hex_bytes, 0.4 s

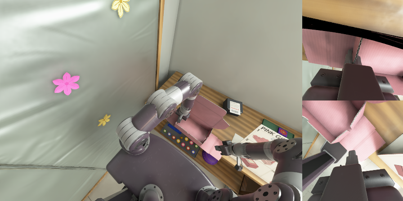R 430 782 151, -15 96 24, 97 10 22, 0. L 237 860 390, 0 100 0, 74 0 -67, 6. Base. Head 39 56. Camera 1636, 0 83 56, 100 0 0

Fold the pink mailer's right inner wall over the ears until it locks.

5A08788218EF9B8C84FFF800800800800800800FFF800800800800800
